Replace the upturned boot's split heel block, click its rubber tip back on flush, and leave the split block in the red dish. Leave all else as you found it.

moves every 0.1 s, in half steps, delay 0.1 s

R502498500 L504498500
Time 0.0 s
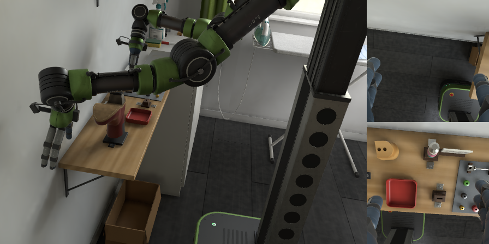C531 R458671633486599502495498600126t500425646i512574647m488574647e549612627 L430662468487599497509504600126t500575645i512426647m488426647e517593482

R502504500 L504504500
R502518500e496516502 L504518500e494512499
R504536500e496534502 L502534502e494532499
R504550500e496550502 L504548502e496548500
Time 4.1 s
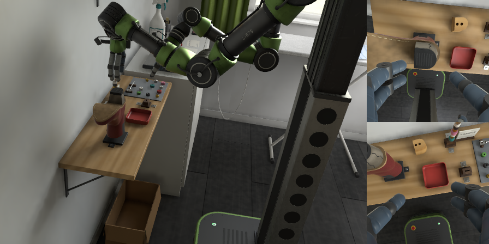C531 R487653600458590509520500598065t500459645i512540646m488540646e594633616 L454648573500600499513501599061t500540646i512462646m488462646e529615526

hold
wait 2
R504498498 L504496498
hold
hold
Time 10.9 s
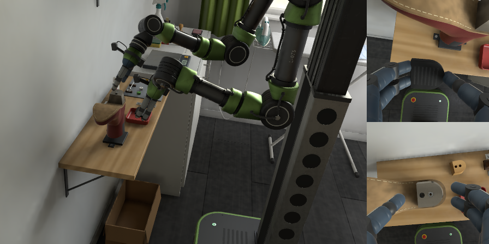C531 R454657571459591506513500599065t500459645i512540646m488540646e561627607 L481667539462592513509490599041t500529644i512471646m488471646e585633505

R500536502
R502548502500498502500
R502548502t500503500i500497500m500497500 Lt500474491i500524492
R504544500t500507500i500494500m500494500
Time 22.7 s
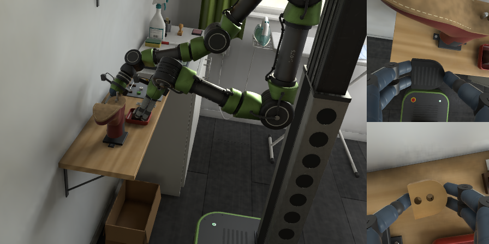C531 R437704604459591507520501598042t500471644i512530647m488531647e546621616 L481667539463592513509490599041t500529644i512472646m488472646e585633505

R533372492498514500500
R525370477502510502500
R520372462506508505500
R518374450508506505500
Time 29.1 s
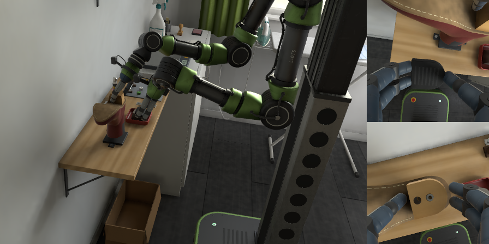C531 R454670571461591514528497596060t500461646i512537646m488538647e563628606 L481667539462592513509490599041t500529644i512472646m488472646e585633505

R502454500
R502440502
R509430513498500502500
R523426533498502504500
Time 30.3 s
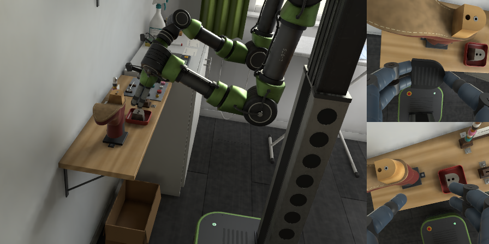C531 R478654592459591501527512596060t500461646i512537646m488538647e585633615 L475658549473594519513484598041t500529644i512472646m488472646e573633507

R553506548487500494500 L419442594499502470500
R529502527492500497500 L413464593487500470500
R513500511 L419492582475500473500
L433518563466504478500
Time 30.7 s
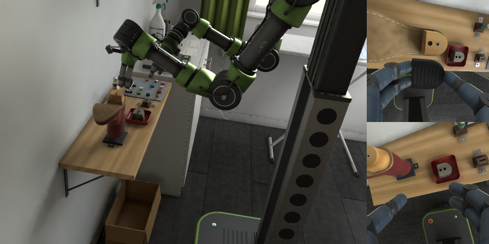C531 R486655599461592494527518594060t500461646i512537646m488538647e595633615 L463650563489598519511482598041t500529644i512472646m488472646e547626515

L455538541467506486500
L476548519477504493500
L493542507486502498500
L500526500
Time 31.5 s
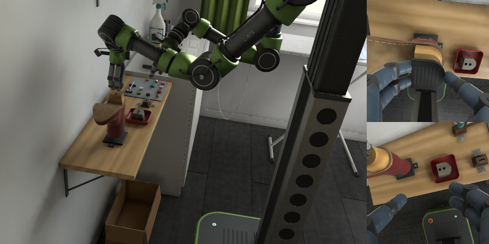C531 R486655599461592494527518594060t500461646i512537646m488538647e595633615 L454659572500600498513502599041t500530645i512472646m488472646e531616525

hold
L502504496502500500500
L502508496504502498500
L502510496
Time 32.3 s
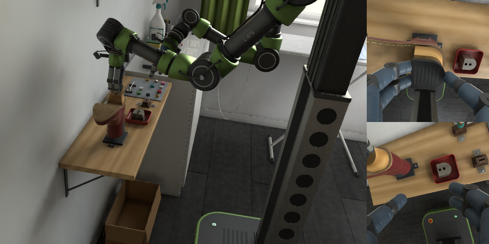C531 R486655599461592494527518594060t500461646i512537646m488538647e595633615 L453661571501600500513500599041t500530645i512472646m488472646e531617524

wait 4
L504498498
hold
hold
hold
L502500498
L500502500
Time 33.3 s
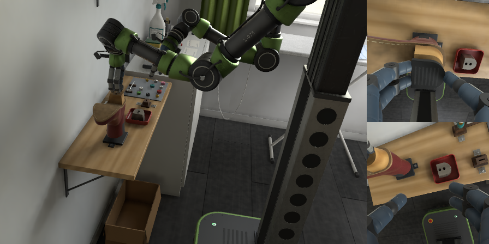C531 R486655599461592494527518594060t500461646i512537646m488538647e595633615 L454661571501600500513500599041t500530645i512472646m488472646e531617524

L500508500
L502512500
hold
L502506498
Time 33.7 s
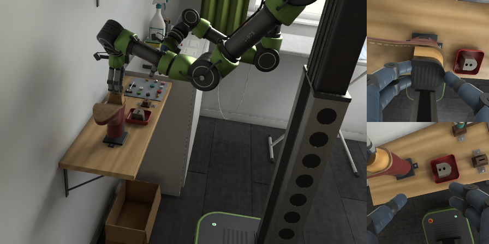C531 R486655599461592494527518594060t500461646i512537646m488538647e595633615 L453662571501600500513500599041t500530645i512472646m488472646e531617524

hold
L502502498
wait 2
L502508498
L502514498
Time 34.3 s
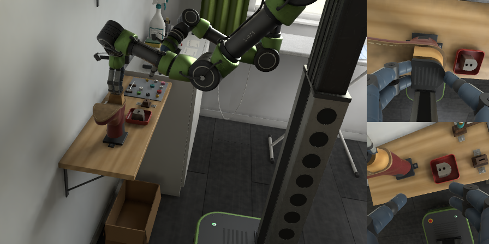C531 R486655599461592494527518594060t500461646i512537646m488538647e595633615 L454662571501600500513500599041t500530645i512472646m488472646e531617524

L502520498
L502520498
L502520498
L502522498
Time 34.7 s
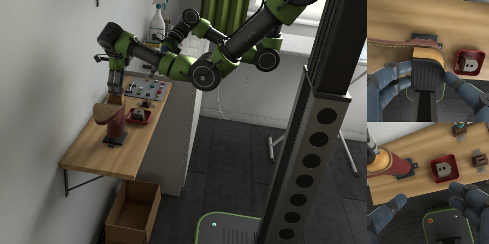C531 R487655599461592494527518594060t500461646i512537646m488538647e595633615 L454664571501600500513500599040t500530644i512472645m488472646e531617524

L502522498
L502522498t500473491i500523493m500521494
L502516498
L502516498
hold
Lt500472489i500521494
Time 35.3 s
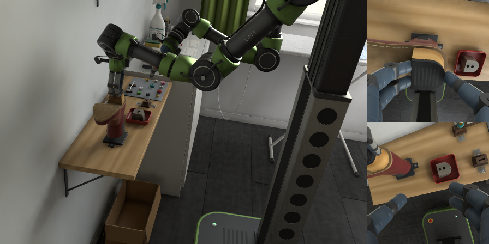C531 R487655599461592494527518594060t500461646i512537646m488538647e595633615 L454665571501600500513500599040t500529644i512472645m488472645e531617524

hold
hold
L502508498
L502500496
L502496496
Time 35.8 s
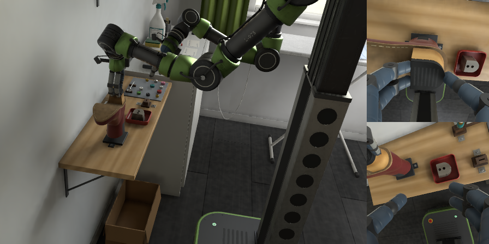C531 R487655599461592494527518594060t500461646i512537646m488538647e595633615 L454665571501600500513500599040t500529644i512471645m488471645e531617524

L502494496
hold
L502494498
hold
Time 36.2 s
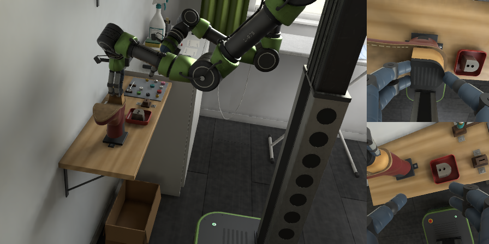C531 R486655600461592494527518594060t500461646i512537646m488538647e595634615 L454665571501600500513500599041t500529644i512471645m488471646e532617524

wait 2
L500496496
L500498496t500479494i500517496m500517496
L502500496t500493498i500506499m500506499
Lt500501500i500499500m500499500
Lt500502500i500498500m500498500
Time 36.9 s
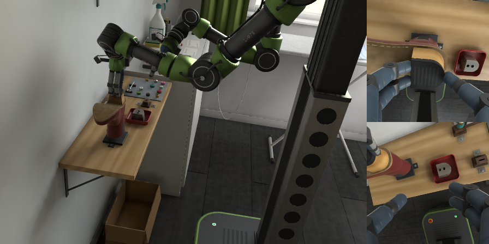C531 R486655599461592494527518594060t500461646i512537646m488538647e595633615 L454665571501600500513500599042t500529644i512471646m488471646e532617524

L502500498t500502500i500497500m500497500
Lt500503500i500496500m500496500
Lt500504500i500496500m500495500
Lt500505501i500496500
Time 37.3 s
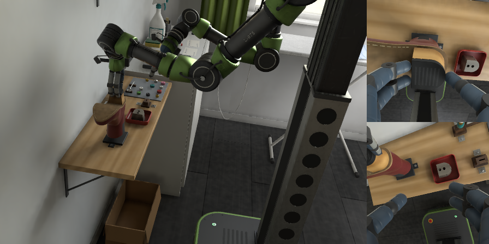C531 R486655599461592494527518594060t500461646i512537646m488538647e595633615 L454665571501600500513500599048t500533644i512468646m488468646e532617524

Lt500503501
Li500498501
L502494500
L502472500
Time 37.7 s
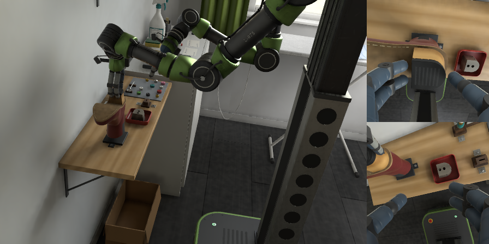C531 R486655599461592494527518594060t500461646i512537646m488538647e595633615 L454665571501600500513500599056t500537645i512464646m488464646e532617524

L504444496502500500500
L518424486510500505500
L536422470517500510500
L564444449520498518500
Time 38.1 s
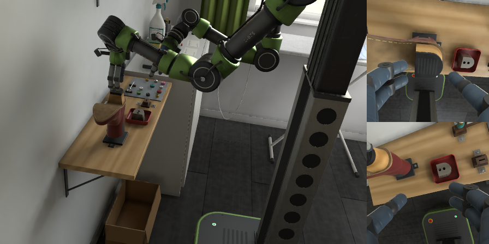C531 R486655599461592494527518594060t500461646i512537646m488538647e595633615 L455656570500600503513497599057t500537645i512463647m488464646e532617523

L584470433519498524500
L601496425515496528500
L605510423511496529500
L607516423505496527500
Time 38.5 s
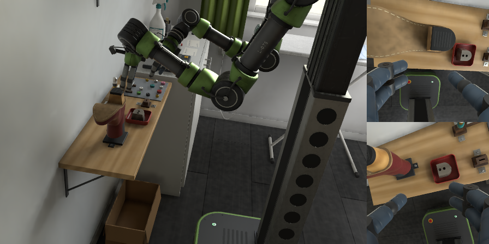C531 R486655599461592493527518594060t500461646i512537646m488538647e595633615 L466651561487598513513489599057t500537645i512463647m488464646e549627515

L605516425501496526500
L603514425497496524500
L601510427496496520500
L590506433498496514500
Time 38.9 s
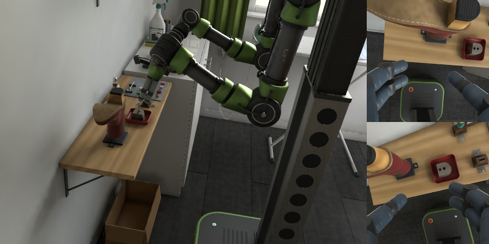C531 R486655599461592493527518594060t500461646i512537646m488538647e595633615 L483654548471595514512489599057t500537645i512463647m488464646e576633507

L573502444501498510500
L546500465
hold
hold
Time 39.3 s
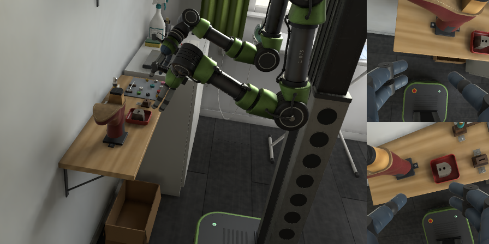C531 R487655599461592494527518594060t500461646i512537646m488538647e595633615 L496654538464592514512489599057t500537645i512463647m488464646e595633504

hold
L502500500
hold
hold
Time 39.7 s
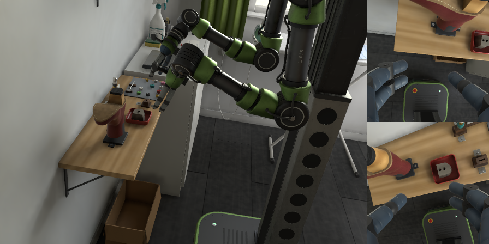C531 R486655599461592494527518594060t500461646i512537646m488538647e595633615 L496654538464592514512490599057t500537645i512463647m488464646e595632504

hold
hold
hold
hold
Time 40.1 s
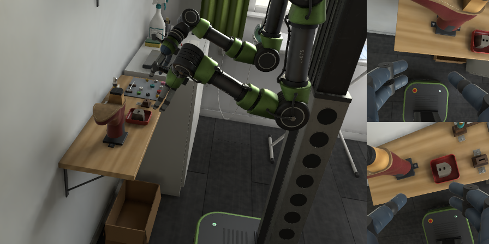C531 R486655599461592494527518594060t500461646i512537646m488538647e595633615 L496654538464592514512490599057t500537645i512463647m488464646e595632504

hold
hold
hold
hold
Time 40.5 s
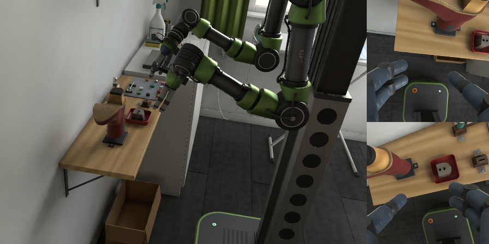C531 R486655599461592494527518594060t500461646i512537646m488538647e595633615 L496654538464592514512490599057t500537645i512463647m488464646e595632504

hold
hold
hold
hold
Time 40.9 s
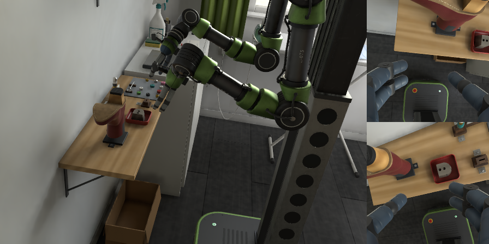C531 R486655599461592494527518594060t500461646i512537646m488538647e595633615 L496654538464592514512490599057t500537645i512463647m488464646e595632504

done
